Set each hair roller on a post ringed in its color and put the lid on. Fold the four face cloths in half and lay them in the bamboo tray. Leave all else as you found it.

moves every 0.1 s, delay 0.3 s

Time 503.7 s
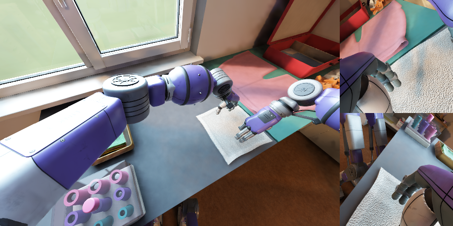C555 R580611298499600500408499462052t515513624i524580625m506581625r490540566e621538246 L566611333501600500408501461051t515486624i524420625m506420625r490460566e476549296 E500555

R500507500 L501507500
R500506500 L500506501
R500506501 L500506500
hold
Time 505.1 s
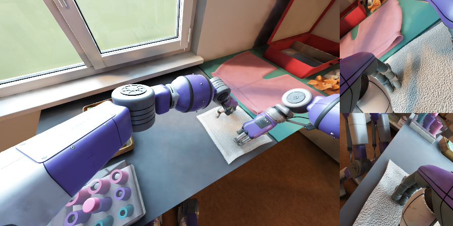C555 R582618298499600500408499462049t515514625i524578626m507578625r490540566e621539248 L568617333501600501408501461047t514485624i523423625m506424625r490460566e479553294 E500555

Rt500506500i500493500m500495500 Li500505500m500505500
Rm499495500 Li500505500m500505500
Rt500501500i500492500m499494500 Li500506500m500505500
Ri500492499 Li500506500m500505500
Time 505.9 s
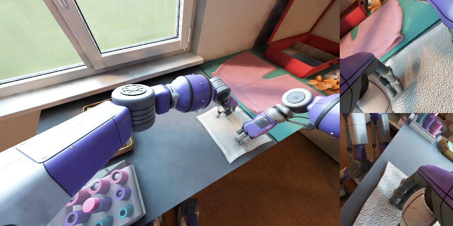C555 R582617298499600500408499462039t515515625i524569626m506568626r490540566e621539248 L568617333501600501408502462037t515486624i524434626m506434626r490460566e479553294 E500555

Rm500495500 Li500508499m500506499
Rm500494499 Li500506500m500506500
Rt500505499m500498499 Li500506500m500506500
Rt500516497i500495499m500494497r500500498 Li499507499m500506500
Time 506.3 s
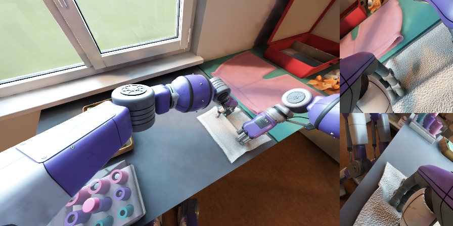C555 R582618298499600500408499462035t515515625i523567625m506564626r490540566e621539248 L568617333502600501408502462031t515486625i524441626m507440626r490460566e479553294 E500555

Rt501526494i499490497m500490495r500500497 Lt500499500i499508498m500507499
Rt502530492i498486496m499487494r500500497 Lm499507499
Rt502521494i499489497m499490496r500500497 Lt501489499i499503499m499503498
Rt502514496i499492498m499491498r500500497 Lt502478497i498506498m499506496r500499498
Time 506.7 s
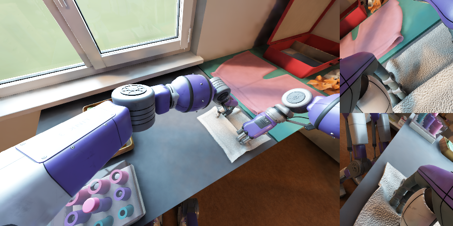C555 R582618298499600500408499462033t515516624i523566625m506562625r490540566e621539248 L568617333502600501408502462025t515486625i524447626m507445626r490460566e479553294 E500555

Rt502514495i499493498m500490497r500500497 Lt503467492i496511495m499510493r500500497
Rt502516494i499491498m500489496r500500497 Lt503468491i496512494m499511494r500500497
Rt502517493i499491497m500488495r500501497 Lm499509496r500500497
Rt502518493i499490497m499487495 L500503501t502476492i498511494m500509496r500500497
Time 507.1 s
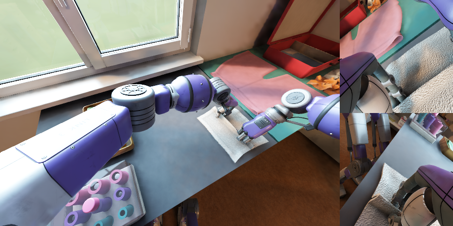C555 R582618298499600500408499462003t515537621i522556623m506554622r490540562e621539248 L568618333501600501408501462017t515484624i523453625m506452624r490460566e479553294 E500555

Rt502520493i499489497m497487495r500501498 Lt502474492i497510495m499509496r500500497
Rt501521492i498489496m496486494r500501498 Lr500499497
Ri498489496m498485494 Lt502474491m499509495r500499497
Rt502522491r500501499 Lt502473490
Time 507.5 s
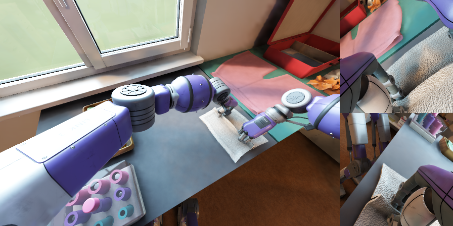C555 R582618298499600500408499462002t517537622i523554623m509552623r490541558e621539248 L568618333501600501408501462000t516472623i522456623m506457622r490460561e479553294 E500555

Rt502523491i498488495m499486493 Lt502472490r500499498
Ri497488495r500501500
Rt502524490m498486492 Lr500499499
Rt501525490
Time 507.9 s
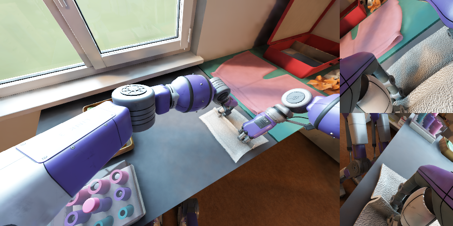C555 R582618298499600500408499462001t516536623i523553624m506550625r490542556e621539248 L568618333501600501408501462000t516471623i523456624m506457623r490459558e479553294 E500555

Ri497488495 Lr500499500
Rm498485493
hold
Ri497487495m498485492
hold
Rm498485492
Rt502527489
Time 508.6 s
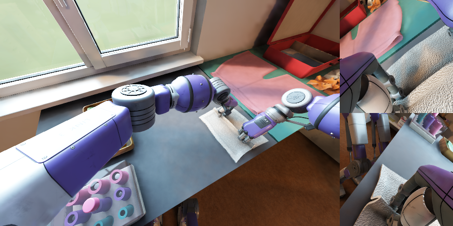C555 R582618298499600500408499462001t516535623i523552625m506549625r490543556e621539248 L568618333501600501408501462000t516471624i523456624m506457623r490457556e479553294 E500555

Ri497487494
Rm497484492
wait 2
Ri499486494
hold
Rt501528488
Rt501529488i494489495
hold
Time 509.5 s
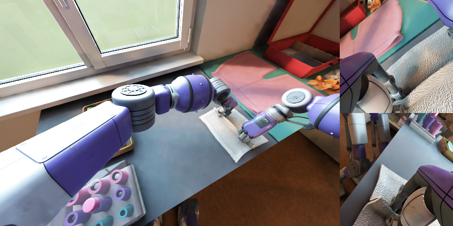C555 R582618298499600501408499462001t517534624i523551625m507549626r490543556e621539248 L568618333501600501408501462000t516471624i523456624m506457623r490457556e479553294 E500555

hold
hold
Ri495488495
hold
hold
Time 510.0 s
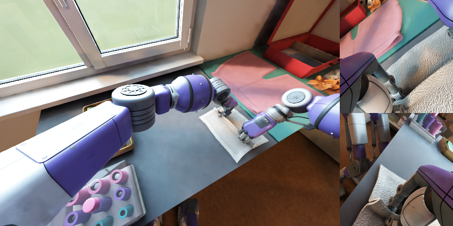C555 R582618298499600501408499462000t517534624i526550625m507549626r490543556e621539248 L568618333501600501408501462000t516471624i523456624m506457623r490457556e479553294 E500555

Rt501530488
Ri495488494
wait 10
R501500499499499500500 L500499500500499500500
R501496499499498499500 L500495501500498500500
R500491499499497499500m497484490 L500490501500497500500
R499487500500496500500 L500487501500496500500
R499486500500496500500 L500486500500497501500
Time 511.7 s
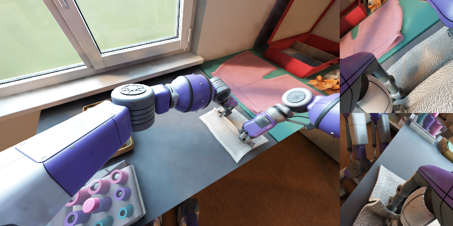C555 R582617298499600500408499461000t517534624i526550625m507549627r490543556e621539248 L568617333501600501408501461000t516471624i523455624m506457623r490457556e479553294 E500555

R499486500500497500500 L500487500499497501500
R498487500500498500500 L500487501e498489504
R498487501 L499486501500499500500
R497486501 L498485501
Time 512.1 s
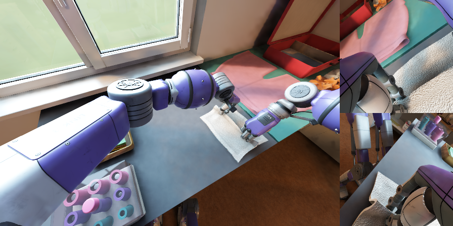C555 R581612298500600500410500456000t517534624i526550625m507549626r490543556e621538248 L568612333500600501410501456000t516470624i523455624m506457623r490457556e477550295 E500555

R497484500 L497485501
R496480501 L497480501
R495477501500501500500 L496476502500501501500
R494475502 L495474502500502501500
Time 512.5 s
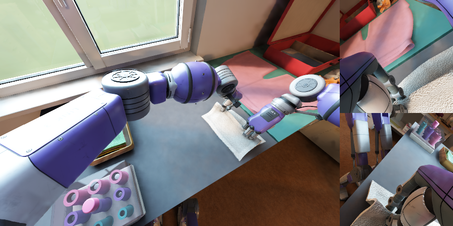C555 R580606298500600500411500455000t517534624i526550625m507549626r490543556e622536247 L567606333500600500411500455000t516470624i523455624m506457623r490457556e476546297 E500555

R493475502499501500500 L494475502
R488477503 L489477504499501500500
R483481504500501500500 L483483505
R478488506 L477489507e477492506
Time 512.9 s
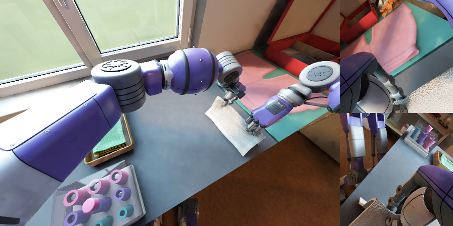C555 R578596299500600500410500456000t517534624i526550625m507549626r490543556e622534246 L565596334500600500410500456000t516470624i523455624m506457623r490457556e473541299 E500555

R473494507 L473495507
R469498507 L469498508
R465499508e491504521 L465499508500501500500
R463499509 L463500509
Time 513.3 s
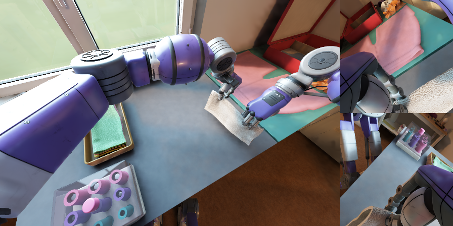C555 R570588301500600500410500457000t517534624i526550625m507549626r490543556e621534249 L557588336500600500410500457000t516470624i523455624m506457623r490457556e466537302 E500555

R463499509 L463500509
R463500508 L463500509
R462499508 L463499509e469497498
R463499509 L464500508
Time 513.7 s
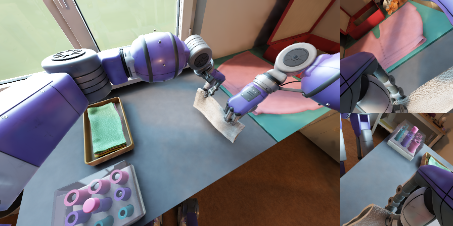C555 R556588305500600500410500457000t517534624i526550625m507549626r490543556e617536258 L544588340500600500410500457000t516470624i523455624m506457623r490457556e452538303 E500555

R463499509e482504524 L463499509
R462499509e480502525 L463499509
R463500509500501500500 L463500509
R464500508 L464500509
